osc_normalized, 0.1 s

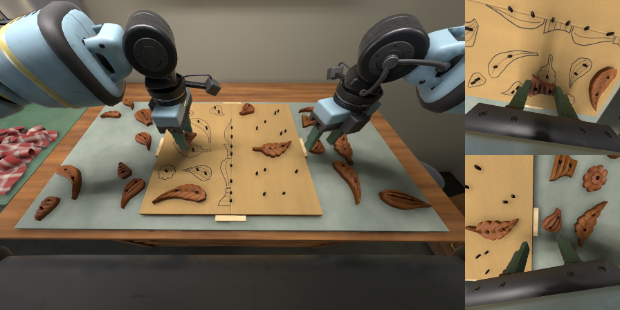R 475 -225 76, 0 0 -100, 28 -96 0, 55. L 490 122 76, 1 0 -100, -100 3 -1, 47. Base. Head 0 55. Camera 221 0 381, 57 0 -82, 0 -100 0

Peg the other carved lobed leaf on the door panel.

[0.058, -0.135, -0.011, -0.009, 0.000, -0.133, -0.01, -0.011, -0.161, -0.004, 0.000, 0.000, 0.000, 0.32, 0.000, 0.000, 0.000, 0.000, 0.000]
